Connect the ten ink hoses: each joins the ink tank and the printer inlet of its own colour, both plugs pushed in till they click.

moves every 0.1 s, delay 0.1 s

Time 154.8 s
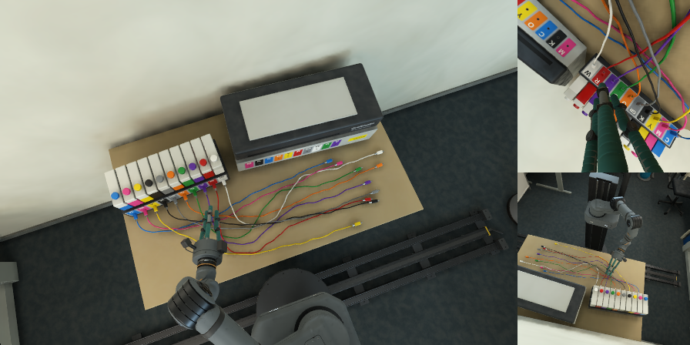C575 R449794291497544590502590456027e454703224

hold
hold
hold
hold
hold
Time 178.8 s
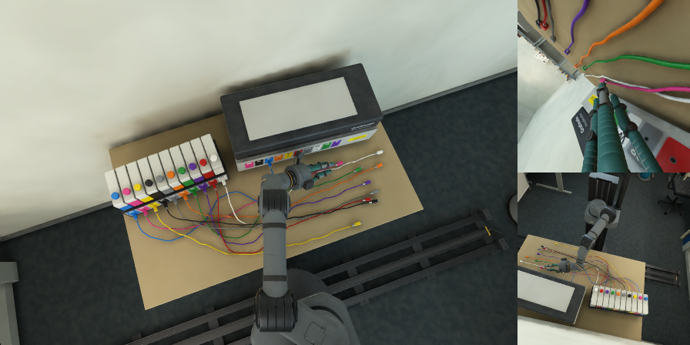C575 R567815343582544537460590482027e507730289

hold
R507500503
R515500505500499500500
R520502506500498500500
R520503507
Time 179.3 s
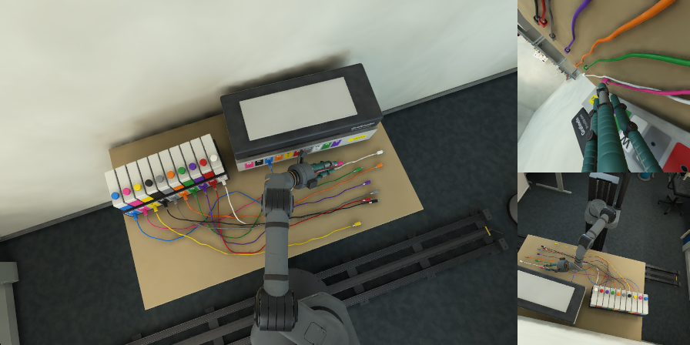C575 R573815346581544539461590481027e511730290

R519505506
R516507505500499501500
R510510504
R505511502
R501509502
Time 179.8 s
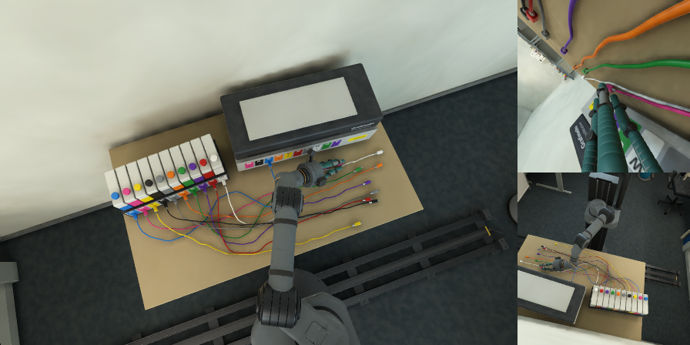C575 R579819348581544539460590481027e517735292

R499504504
R498502503
R499503501500500500473
R500503500
R500503499
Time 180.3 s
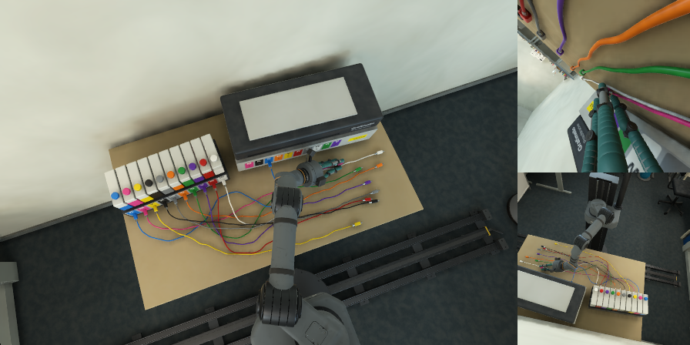C575 R579821349581544539461590481020e517736292

hold
hold
hold
hold
hold
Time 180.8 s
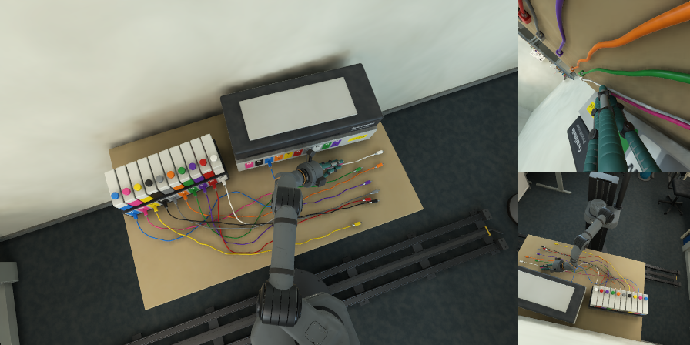C575 R579821348581544539461590481016e517737292

hold
hold
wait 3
R499486499
R495472498500499500500
R487461496500497500500
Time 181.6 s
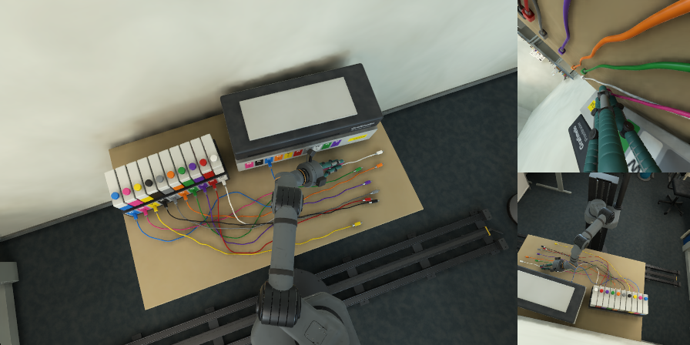C575 R577813348580544541460590480015e516730291

R478459492500495500500
R467467489500491499500
R459478487500487499500
R456487487500484499500
R456494487500483499500
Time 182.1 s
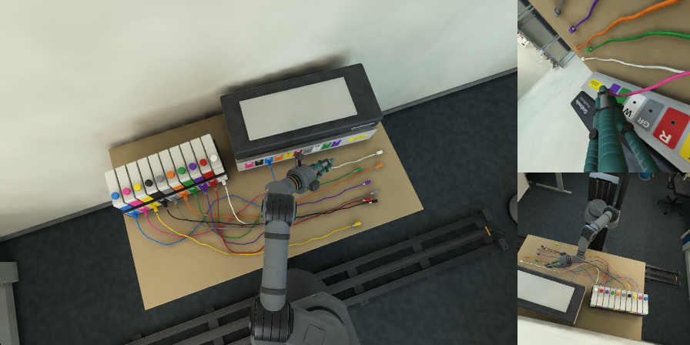C575 R560800342570544556465590472015e507712280

R457499487500483500500
R457501488500483500500
R458502488500482500500
R459501488500482500500
R459501488500483500500
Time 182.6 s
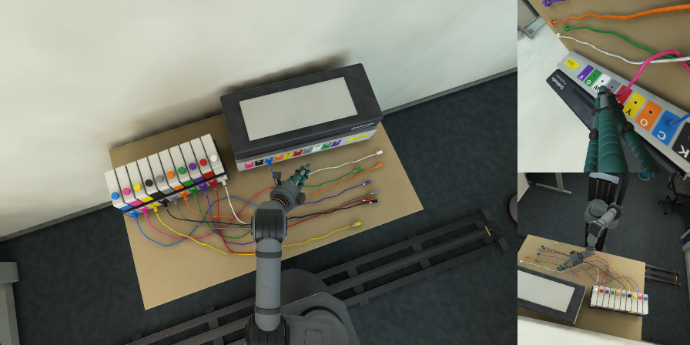C575 R534800334545544578478590462015e502709269

R458502488500483500500
R458502487500482500500
R459502487500482500500
R459501487500482500500
R459501487500482500500
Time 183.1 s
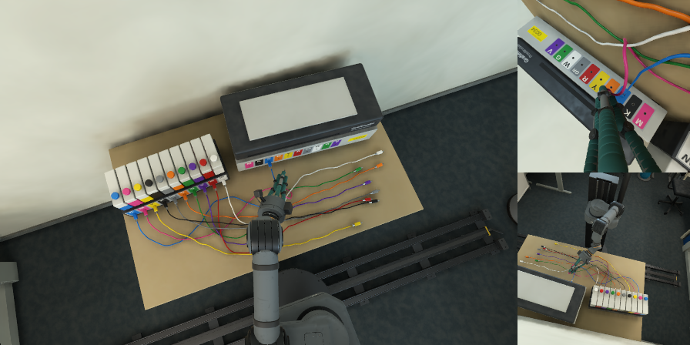C575 R511800326517544588492590457015e499709262

R460502488500483501500
R462503491500483501500
R467505496501483500500
R472507502500483500500
R478509508500485500500e515509518
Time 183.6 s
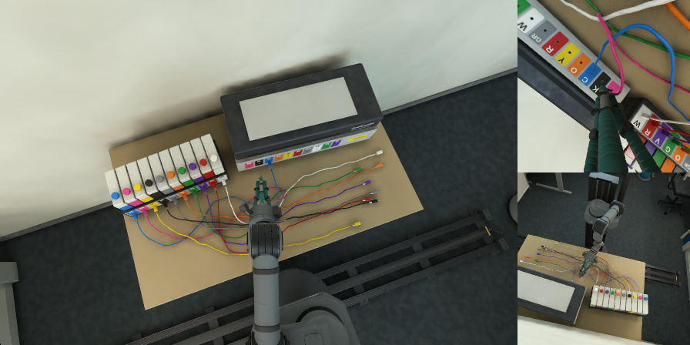C575 R494803323492544590504590457015e501712262

R484510514500486500500
R490511517500487500500
R495510516500490501500
R498506510500494500500
hold
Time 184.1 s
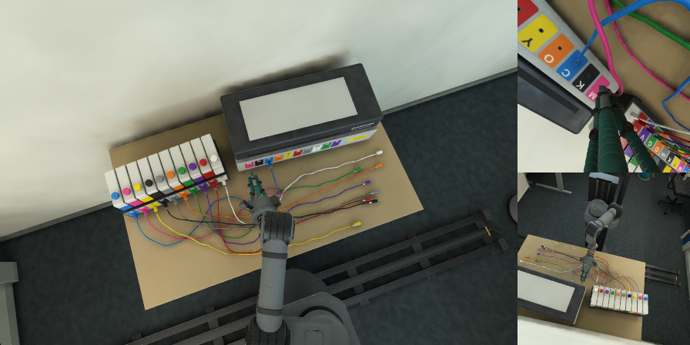C575 R488808330474543586513590459015e509717271

hold
hold
hold
hold
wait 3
R500500501
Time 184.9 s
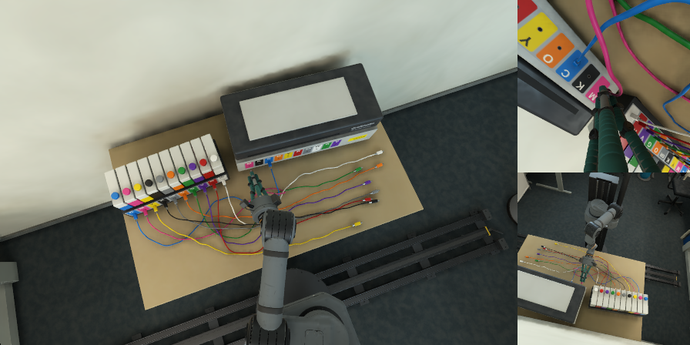C575 R489808330474543586513590459015e509717271

R498502508
R496503515
R496503514
R498501510
R499499507
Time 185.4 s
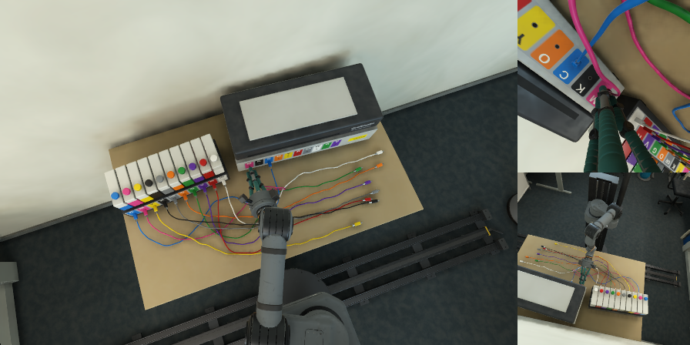C575 R487809335474544586513590458015e507718273

R499499509500500500500
R498499513
R498499516
R498499515
R499499510
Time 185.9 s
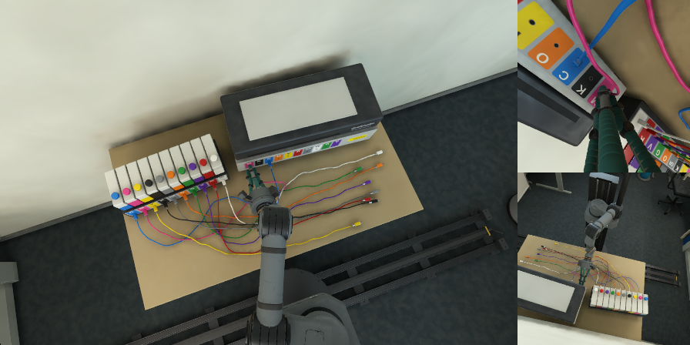C575 R487809337474545585513589456015e506716274

R499499507
R500499503
R500499500
R501499498
R501499498
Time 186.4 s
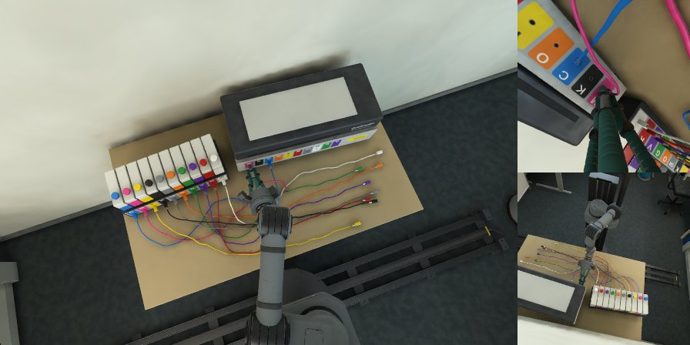C575 R487809337474544586513590458015e507717273

hold
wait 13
R500500500
hold
hold
hold
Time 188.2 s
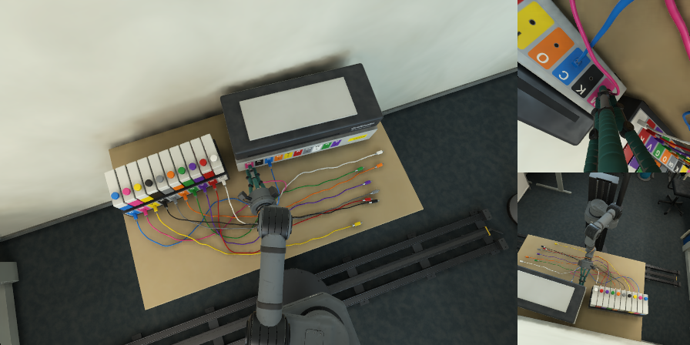C575 R487809337474544586513590458015e506718273

R500499500500500500512
hold
R500500499
hold
hold
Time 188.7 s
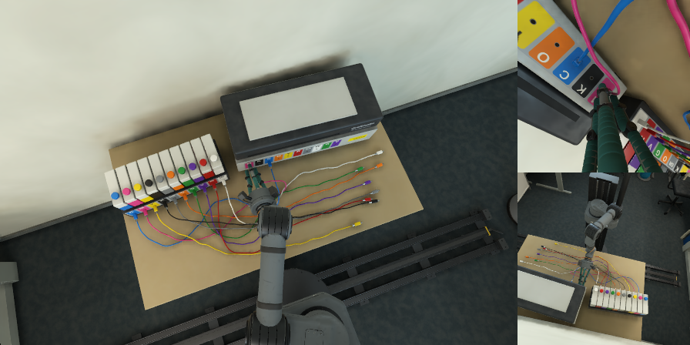C575 R487809337474544586513590458028e506717273

R503494493500502500500
R508485483500505500500
R518480478500509500500
R530480479500514500500
R539487487500517500500
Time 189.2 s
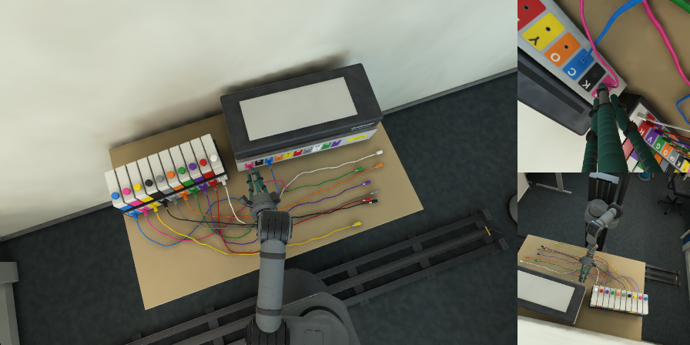C575 R494801329485544589507590457027e506710267

R545495497501518500500
R548500503501519500500
R549503505500519500500
R549504506500519500500
R550504506500519500500
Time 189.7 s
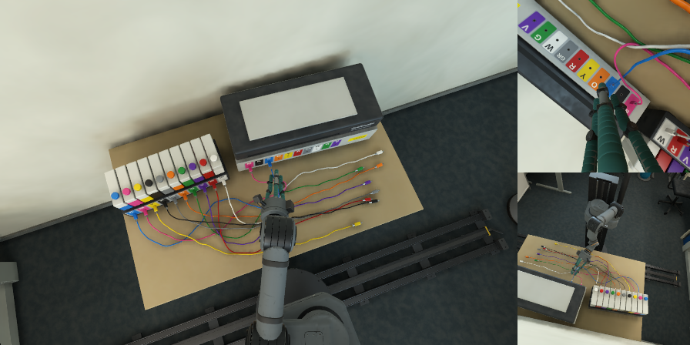C575 R517801329512544589493590457027e509710266

R549503506500519499500
R548503505500518499500
R548504505500518500500
R549504505500518500500
R548504505499518500500
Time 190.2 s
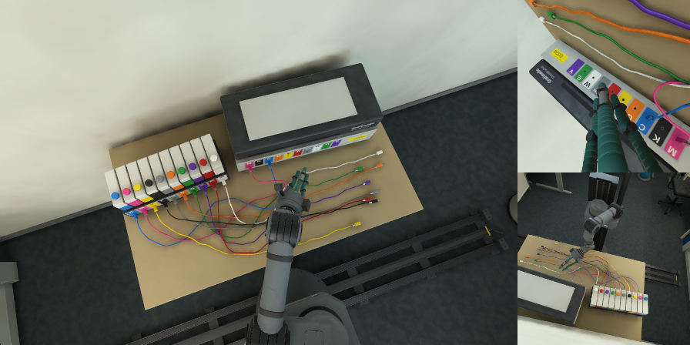C575 R547803333545543578478590462027e514712270

R548503505499519500500
R547503505500518500500
R547504504500518500500
R545506504500518500500
R541507504500517500500
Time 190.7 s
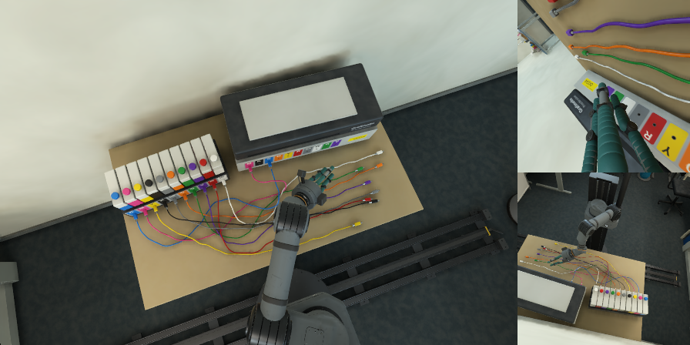C575 R570805335566544561467590471027e519716278

R535511504500516500500
R529514504500516500500
R521516503500514499500
R514517503500511499500
R507512502500507500500
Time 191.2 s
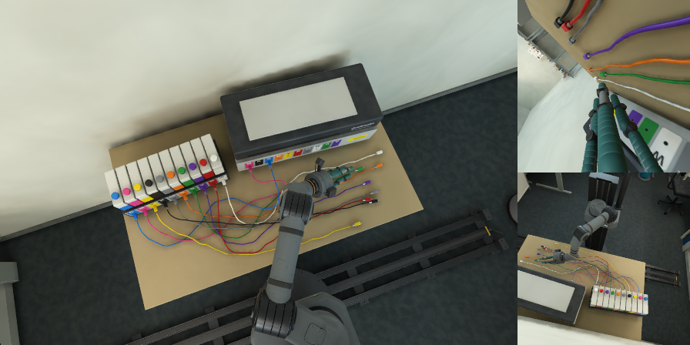C575 R587813338582543537460590482027e522727287

R503505501
hold
R500500499
hold
R505501501
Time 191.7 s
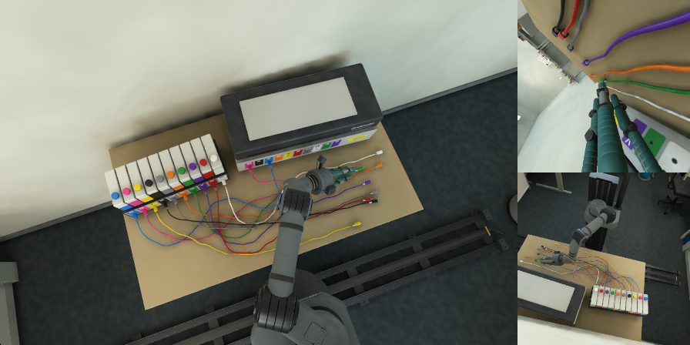C575 R588815338583544535460590483027e522728288

R514501503500501500500
R520501505
R521502506
R519504505
R517506505
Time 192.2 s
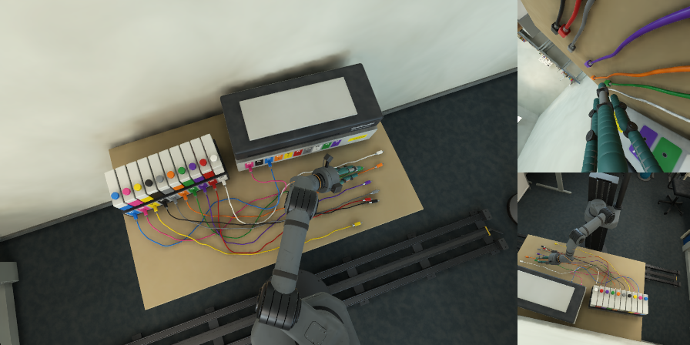C575 R597816340583544534459590484027e529731290

R511510504
R506512503
R502509503
R499505503
R498503503
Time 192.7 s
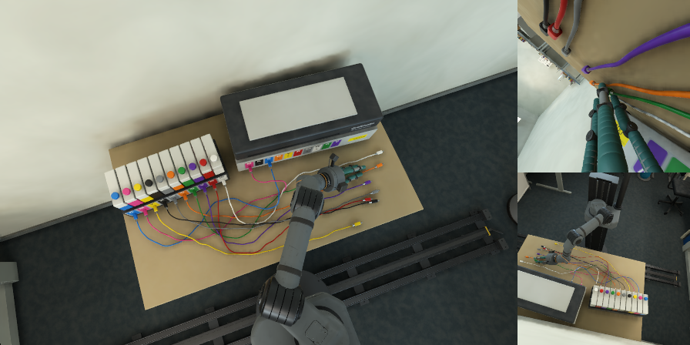C575 R601820342583543534460590484027e532736291

R499504502500500501473
R500504500
hold
hold
R499502499
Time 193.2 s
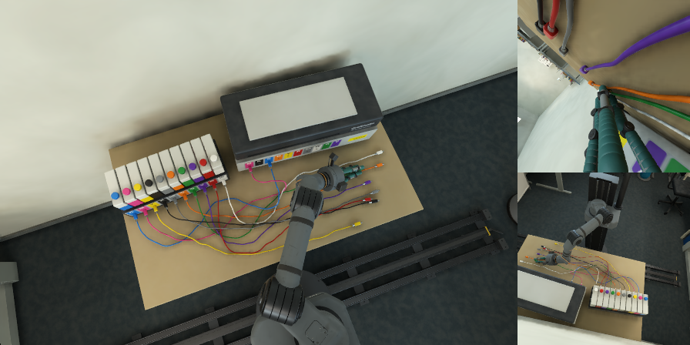C575 R601821342583544534459590484016e532736291

hold
hold
hold
hold
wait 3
R497488499499496500500
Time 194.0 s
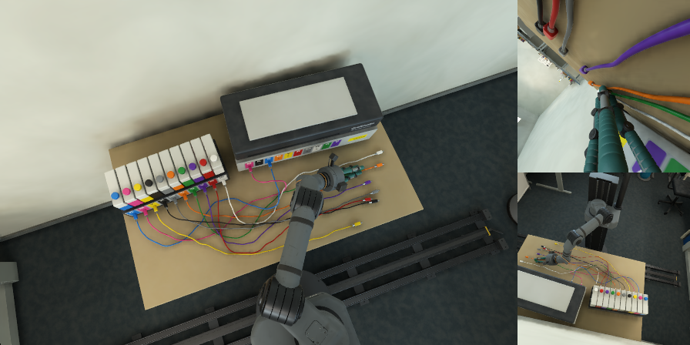C575 R601821342583544535460590484015e532736291

R494473499499492500500
R491464499500488500500
R489465498500485500500
R488474499500484500500
R487485500500483500500
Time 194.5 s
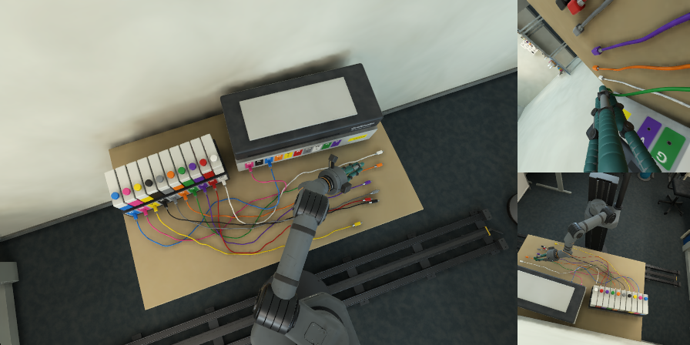C575 R596806342574544551464590475015e534717282

R487492501500482500500
R487496501500482500500
R486498500500482500500
R486499501501482500500
R486500500500482501500
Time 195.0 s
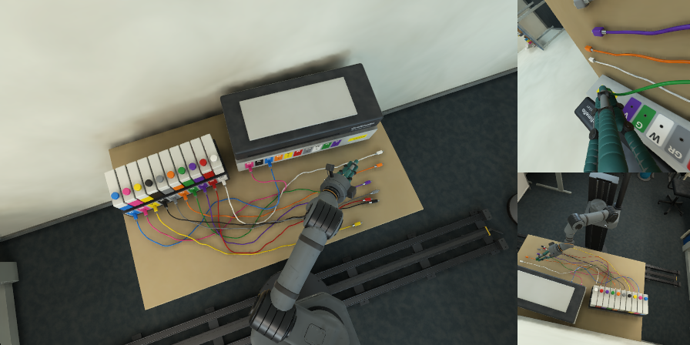C575 R588802342551544574475590464015e542713273

R486500500500481501500e527496492
R487499500500481500500
R487499501500481500500
R486499500500482500500
R486499499501482501500
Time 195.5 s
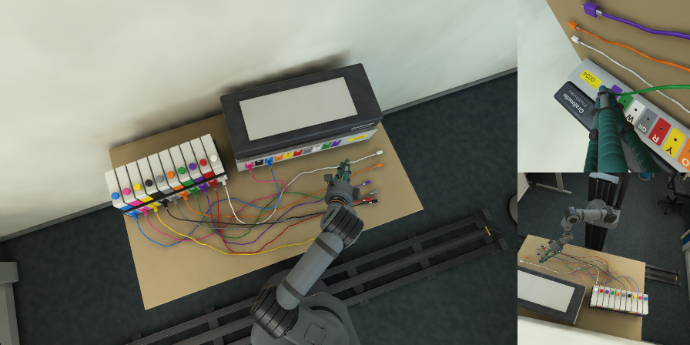C575 R581802341527544586487590457015e555711269

R487501501500482501500
R488502503500482500500
R489503506500483500500
R489505509500484500500
R491508513500485500500
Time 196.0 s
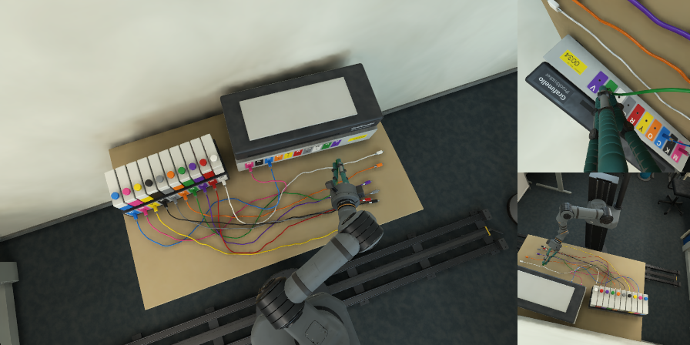C575 R573803344495544589502590456015e566712268

R492510516500486500500
R493511516500488500500
R495510515500490500500
R497506509
R499502503500499500500
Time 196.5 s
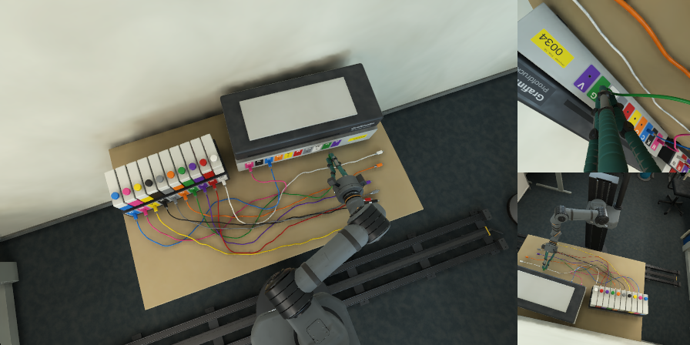C575 R570807351477544587511590457015e572719274

hold
hold
hold
hold
hold
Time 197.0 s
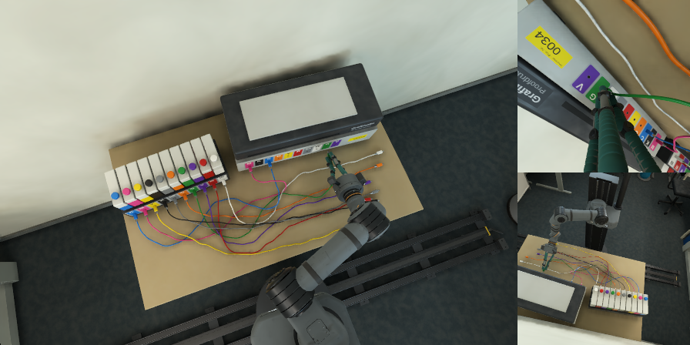C575 R570808351478544587511590457015e572719274

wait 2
R500500501
R499501505500499500500
R498502510
R498502511
R497501510
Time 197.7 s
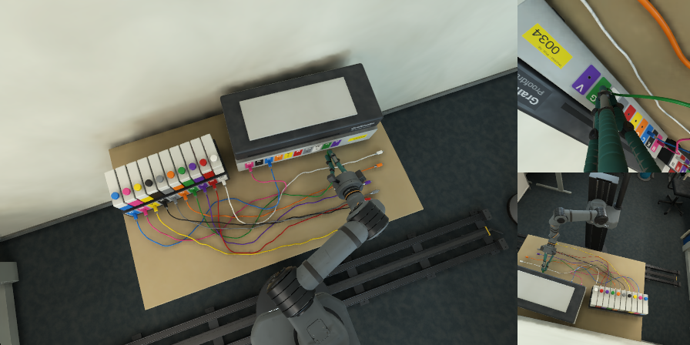C575 R569808355477544587511590457015e571720277

R498500509
R498500507
R497500507
R496500509
R495500512
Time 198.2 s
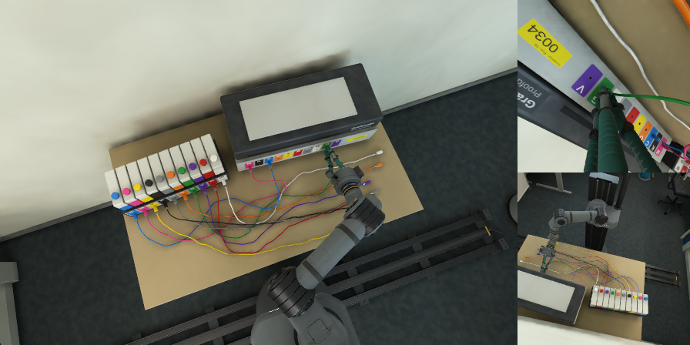C575 R568808358477545586511589456015e569720279

R493500514
R494501514
hold
R497500506
R499499503
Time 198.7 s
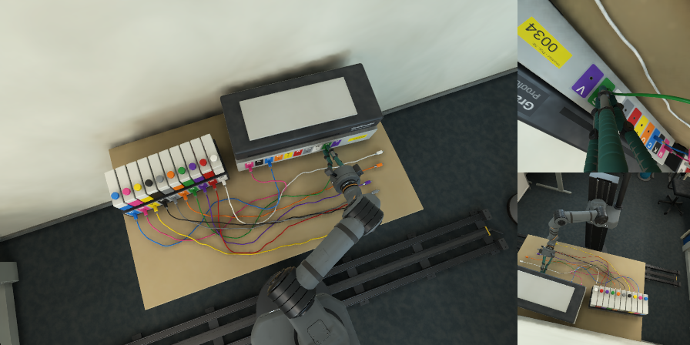C575 R567808359477545586511589456015e569720280

R501499500e500503496
R502499498
hold
hold
hold
hold
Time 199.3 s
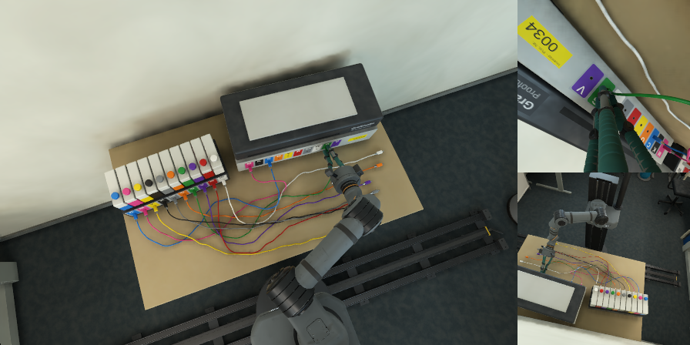C575 R568808359477544586511590457015e569721279

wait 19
R502499498501500500512
hold
R502499498500500500500
hold
R500498498500501500500
R504489488500503500500
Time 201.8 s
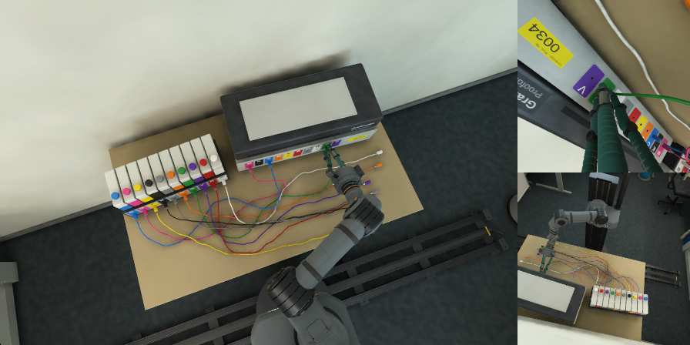C575 R568808359477544587511590457027e569721278

R508481478500507500500
R515480474500512500500
R519485477500516500503
R522493483500518500500
R522500488500518500500
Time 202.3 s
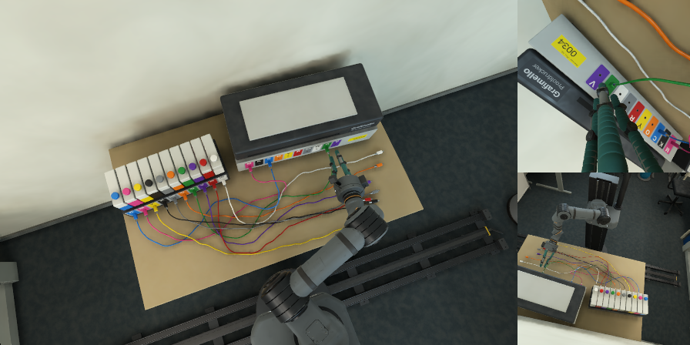C575 R577800347499544590501590456031e566711269

R522503492500519500500
R522505494500519500500
R522506494500519500500
R522506493500519500500
R522505493500519500500
